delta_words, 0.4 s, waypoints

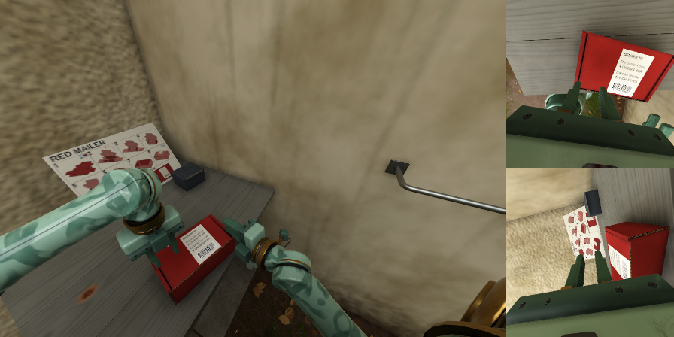R -68 410 315, -72 15 68, 11 99 -10, 20. L -213 406 227, 1 100 0, 68 0 73, 34. Base. Head -26 34. Camera 557, 0 56 83, 100 0 0

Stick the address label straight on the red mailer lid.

R left 3 up 26 away 94 tipnear 2 tipright 3 open 10 L left 69 up 27 near 55 tipnear 1 B500500500
